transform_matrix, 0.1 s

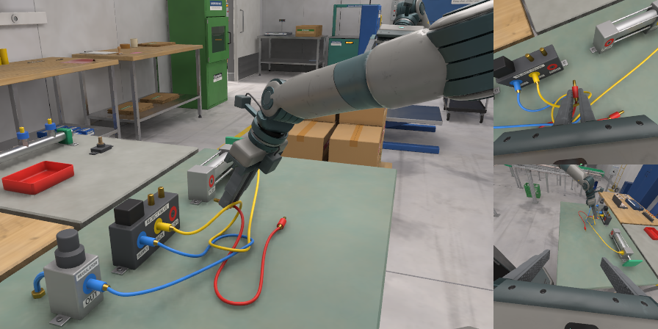R 441 -70 1148, 1 80 -60, 100 1 3, 128. L 595 529 935, 50 -4 -86, -9 -100 0, 14. Camera 132 1232 1310, 48 -81 -33, -86 -51 0
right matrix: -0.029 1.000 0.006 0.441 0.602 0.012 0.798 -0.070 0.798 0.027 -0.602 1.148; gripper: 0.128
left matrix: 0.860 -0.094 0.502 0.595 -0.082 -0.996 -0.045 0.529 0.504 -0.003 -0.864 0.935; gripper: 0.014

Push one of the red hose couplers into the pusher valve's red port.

right matrix: -0.027 1.000 0.007 0.442 0.603 0.011 0.798 -0.070 0.798 0.026 -0.603 1.148
left matrix: 0.855 0.124 0.504 0.622 0.103 -0.992 0.068 0.562 0.509 -0.006 -0.861 0.921; gripper: 0.000
